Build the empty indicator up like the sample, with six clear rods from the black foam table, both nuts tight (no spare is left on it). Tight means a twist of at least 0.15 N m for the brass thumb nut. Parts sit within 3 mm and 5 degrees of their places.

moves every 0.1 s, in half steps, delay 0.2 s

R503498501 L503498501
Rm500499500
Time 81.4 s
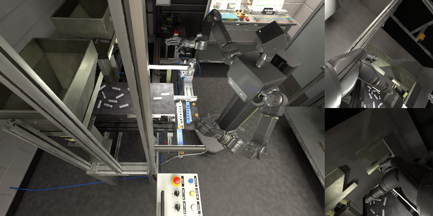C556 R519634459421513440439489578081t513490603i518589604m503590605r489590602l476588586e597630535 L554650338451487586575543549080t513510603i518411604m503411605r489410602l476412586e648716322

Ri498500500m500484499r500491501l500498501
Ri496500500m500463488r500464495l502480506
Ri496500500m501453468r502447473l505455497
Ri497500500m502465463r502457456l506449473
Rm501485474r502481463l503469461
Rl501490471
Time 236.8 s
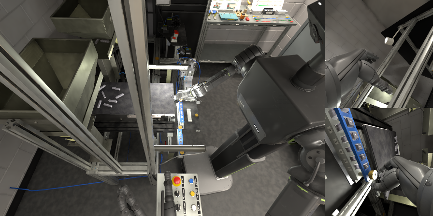C556 R538720419490586549402500479016t512519604i512559605m506536562r491533556l482532550e626648432 L496584261469487594584543533080t513510603i518411604m503411605r489410602l476412586e585650226

R538496457
R565496483t505508500
R553498516
R520498541t500501500
R500500561
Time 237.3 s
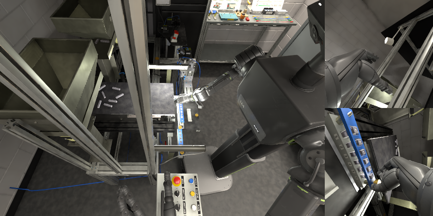C556 R544719412490586549402500479016t513519605i512559605m506536562r491533556l482532550e632648428 L496584260469487594584543533080t513510603i518411604m503411605r489410602l476412586e585650226

R493500570i500499500e485470537
R463502551i499494500e460492533
R434502518i500491499
R443498479
R478498455i500499500
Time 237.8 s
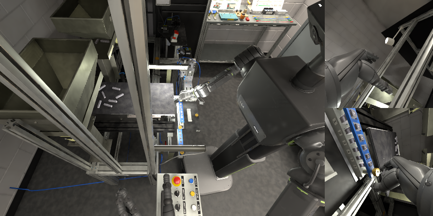C556 R542720421489586549402500479016t512519605i512561606m506536562r491533556l482532550e628645434 L496584260469487594584543533080t513510603i518411604m503411605r489410602l476412586e585650226

R499496437i500501500
R508498433
R541496454t506505500i500501500
R571496482t508511499e554474490
R560498518t505510499
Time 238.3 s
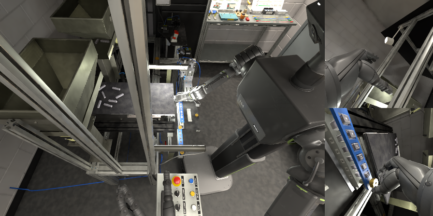C556 R539720412490586549402500479023t510512605i513559605m506536562r491533556l482532550e626651429 L496584261469487594584544533080t513510603i518411604m503411605r489410602l476412586e585650226

R526500545t501502500
R503500562t499499500
R494500568
R465502550t499499500i499494499
R434502518i500491499
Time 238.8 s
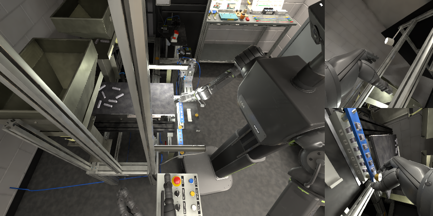C556 R545719417489586549402500478019t513520604i513567606m506536562r491533556l482532550e630644432 L496585259469487594584543534080t513510603i518411604m503411605r489410602l476412586e585650226

R443498479i500496500
R477498456i500499500e476530489
R501498436i500501500
R508498433i500501500
R542496451498500501500t506505500
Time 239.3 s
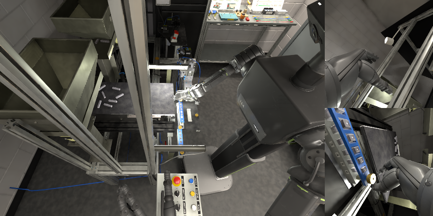C556 R537720418490586550402501479018t509517604i513559605m506536562r491533556l482532550e624648433 L495584261469487594584543533080t513510603i518411604m503411605r489410602l476412586e585650226

R571496482t508511500
R559498520t505510499
R526498545t501502500
R503500562t499499500
R496500567t498498500e488468533
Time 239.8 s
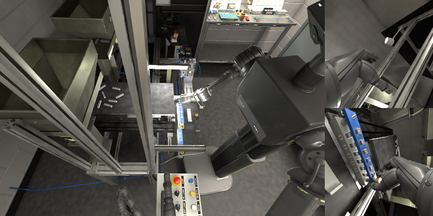C556 R545719414489587549402500479015t515521604i513560605m506536562r491533556l482532550e631646431 L496584260469487594584543534080t513510603i518411604m503411605r489410602l476412586e585650226

R465502550i499494500e461490530
R434502518i499491499
R443498479
R477498456i500499500
R501496436i501501500
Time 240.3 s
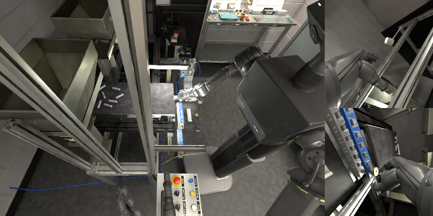C556 R538720421490587549402500479016t513519604i512558605m506536562r491533556l482532550e623646435 L496584261469487594584544533080t513510603i518411604m503411605r489410602l476412586e585650226

R508498433
R540496452t506505500i500501500
R571496482t508511500e554476490
R559498520t505510499e543462510
R526498545t501502500e515464524
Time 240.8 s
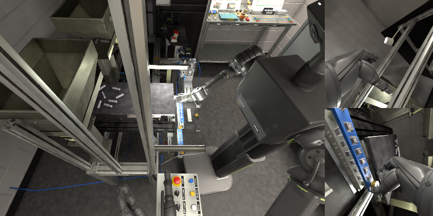C556 R542719411490587549402500479018t513518605i513560605m506536562r491533556l482532550e627649430 L496584260469487594584543533080t513510603i518411604m503411605r489410602l476412586e585650226

R503500562t499499500e496468530
R496500567t498498500
R464502548i499494499
R435502517i500491499
R443498479i500496500
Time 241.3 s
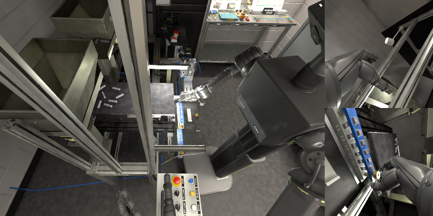C556 R544719420490587549402500479019t513519604i512565606m506536562r491533556l482532550e628642435 L495585260469487594584543534080t513510603i518411604m503411605r489410602l476412586e585650226

R478498455i500499500
R499498437i500501500
R501498432i500501500e496532471
R498496444t506505500
Rt508511500
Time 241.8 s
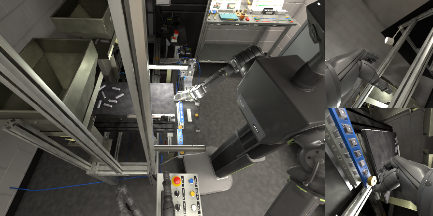C556 R538720416490586549402501479023t507512604i513559605m506536562r491533556l482532550e623649433 L495584261469487594584543533080t513510603i518411604m503411605r489410602l476412586e585650226

R495498485t505513499
Rt501505500
Rt499500500
hold
Rt499498500
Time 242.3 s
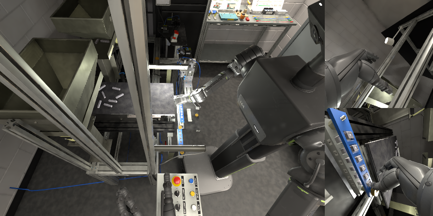C556 R536719410490586549402500479014t514521604i513559605m506536562r491533556l482532550e622651431 L495585260469487594584543534080t513510603i518411604m503411605r489410602l476412586e585650226

hold
hold
R502500499
hold
hold
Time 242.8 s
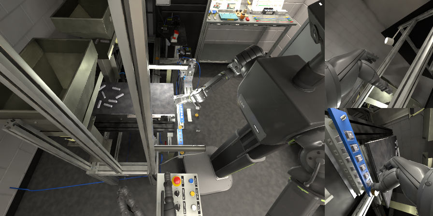C556 R537719410490587549402500479016t513519604i513560605m506536562r491533556l482532550e622651431 L496584260469487594584543533080t513510603i518411604m503411605r489410602l476412586e585650226

hold
hold
hold
R545498509
R580496520
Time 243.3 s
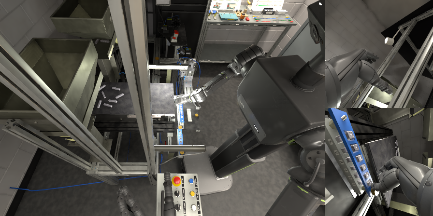C556 R537720410490587549402500479016t513519604i513560605m506536562r491533556l482532550e622651431 L496584260469487594584543533080t513510603i518411604m503411605r489410602l476412586e585650226

R570496535
R530496550
R503498562
R493500569e487470532
R461504552i499493500e462492527
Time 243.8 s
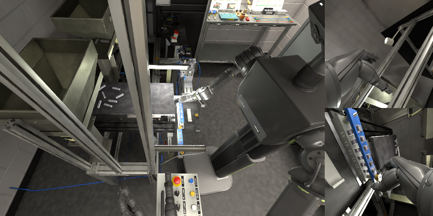C556 R545719415489587548402500478019t513519604i514565606m506536562r491533556l482532550e629644434 L496584259469487594584544534080t513510603i518411604m503411605r489410602l476412586e585650226

R433504520i499489499e435520517
R442500481
R478496455i500499500
R501496436i500501500
R508496433
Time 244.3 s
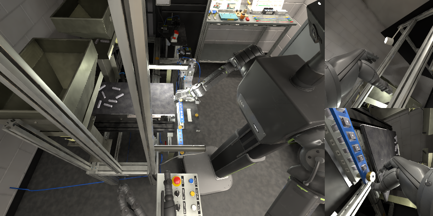C556 R537719418490586549402500479017t510517604i513558605m506536562r491533556l482532550e622646436 L496584261469487594584543533080t513510603i518411604m503411605r489410602l476412586e585650226

R540498452i500501500
R571496482t507510500e553478490
R561498520e543462510
R526498545t501502500e515464524
R505500561t499499500e497466529
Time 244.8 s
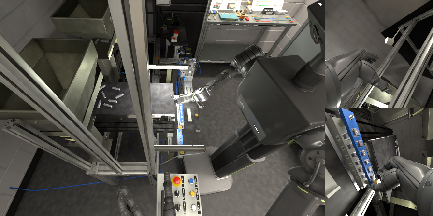C556 R545719412490587549402500479015t513520605i513559605m506536562r491533556l482532550e628646433 L496585260469487594584543533080t513510603i518411604m503411605r489410602l476412586e585650226

R495502570
R463502551
R434502518i500490499
R441498480
R477498456i500499500
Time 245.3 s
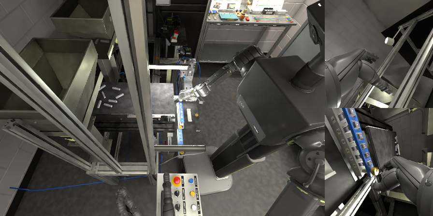C556 R541719421490587549402500479017t513519605i513560605m506536562r491533556l482532550e624642438 L496584260469487594584544533080t513510603i518411604m503411605r489410602l476412586e585650226

R499498437
R503498431i500501500e496534471
R498496444t507504500
Rt510511499
R495498483t506513499
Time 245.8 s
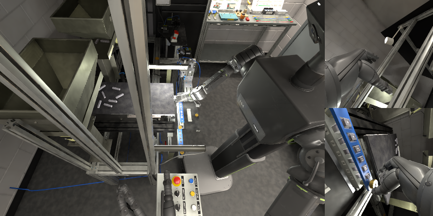C556 R538719412490587549402500479026t510510605i513559605m506536562r491533556l482532550e621649433 L496584261469487594584544533080t513510603i518411604m503411605r489410602l476412586e585650226

Rt501505499
Rt499500500
Rt498498500
R505498502
R510498502
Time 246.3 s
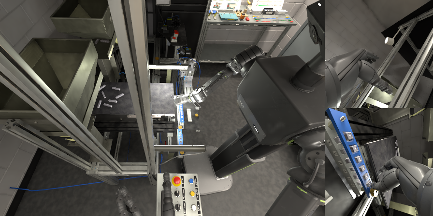C556 R537719410490587549402500479015t514520604i513559605m506536562r491533556l482532550e621650433 L496584260469487594584543533080t513510603i518411604m503411605r489410602l476412586e585650226

R540500511
R568500521
R559500536
R531500546
R505500557
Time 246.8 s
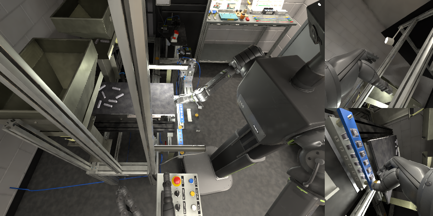C556 R545719413490587549402500479016t513519604i513559605m506536562r491533556l482532550e627645434 L496584260469487594584543533080t513510603i518411604m503411605r489410602l476412586e585650226

R496500561
R472502547e473488523
R454502520i499492499e456510515
R461498486e462524499
R485498461i500499500e486528487
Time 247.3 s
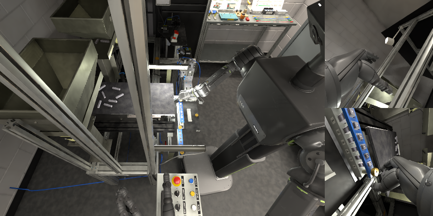C556 R541719421490587549402500479016t513519604i513560605m506536562r491533556l482532550e624642438 L496584260469487594584543533080t513510603i518411604m503411605r489410602l476412586e585650226

R503498442i500501500e500530476
R509498440e506530473
R530498459e522510480
R550498485t502504500e537486490
R543500519e529472507
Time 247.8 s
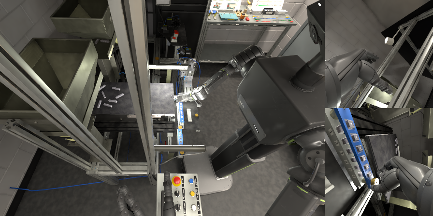C556 R540719412490586549402500479018t512517604i513560605m506536562r491533556l482532550e623647434 L496584260469487594584543533080t513510603i518411604m503411605r489410602l476412586e585650226

R519498540e511470519
R500498556e496472526
R494500561e490472526
R474502546i499494500e474490520
R455502517i500492500e458512509
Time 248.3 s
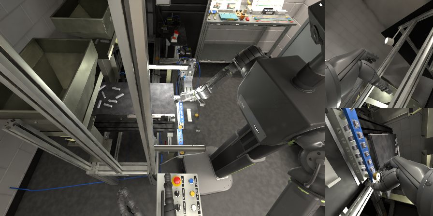C556 R544719419490587549402500479018t513519604i512564605m506536562r491533556l482532550e626642437 L495585260469487594584543534080t513510603i518411604m503411605r489410602l476412586e585650226

R462498484i500497500e465526495
R484498459e485528485
R502498445i500501500e500530476
R510498441e506530473
R531498461e523510482
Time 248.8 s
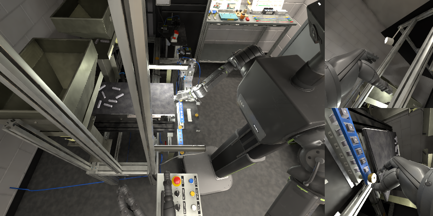C556 R539720417490586549402501479018t511517605i512559605m506536562r491533556l482532550e622645437 L496584260469487594584543533080t513510603i518411604m503411605r489410602l476412586e585650226

R550496485e537488490
R542500517e529472507
R519500540e510472518
R500500556e496470526
R494500561e491472525
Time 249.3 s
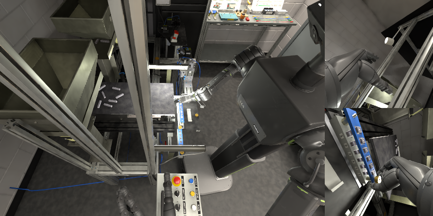C556 R545719414489587549402500479017t512519604i513560605m506536562r491533556l482532550e626643436 L496584260469487594584544533080t513510603i518411604m503411605r489410602l476412586e585650226

R472500547e474488520
R454502520i500492499e458512509
R462498484i500497500e466526497
R487498460i500499500e487528484
R504498444i500501500e500530476
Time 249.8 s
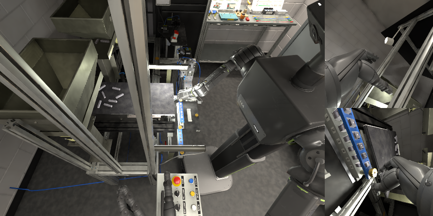C556 R539719420490587549402500479016t513519604i513559605m506536562r491533556l482532550e621642439 L496584261469487594584544533080t513510603i518411604m503411605r489410602l476412586e585650226

R510498441e506530473
R530498459e520512481
R550498485e535488491
R543500519e529472507
R517500540e510470518
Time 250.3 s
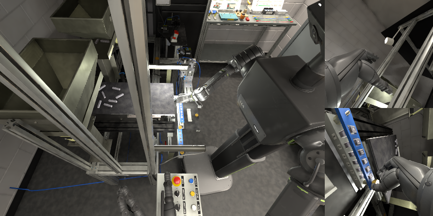C556 R544719412490586549402500479016t512519604i513560605m506536562r491533556l482532550e624646435 L496584260469487594584543533080t513510603i518411604m503411605r489410602l476412586e585650226

R500500556e495470524
R494500561e490472526
R473502549i499496500e474490520
R455502522i499492499e459512511
R461498486e468526496
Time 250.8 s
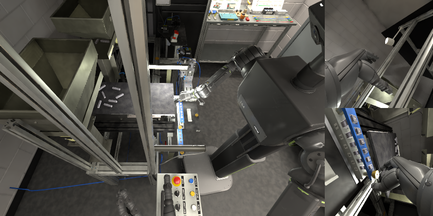C556 R543719421490587549402500479017t512519604i513561606m506536562r491533556l482532550e624640439 L496585260469487594584543533080t513510603i518411604m503411605r489410602l476412586e585650226

R485498461i500499500e487528484
R501498443i500501500e500530476
R507498440503498501500e503530472
R519498457510488502500e512516482
R529500481518478505500e519496494
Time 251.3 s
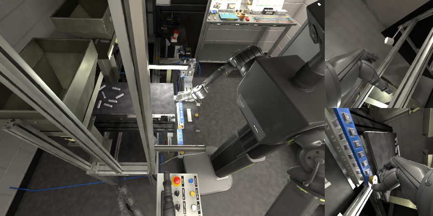C556 R540719413489586550402500479020t511516605i513559605m506536562r491533556l482532550e621645437 L496584260469487594584544533080t513510603i518411604m503411605r489410602l476412586e585650226

R531504502525468509500e522482506
R523504512528464510500
R512504517529462511500
R505504517530462513500
R501504517528462514500
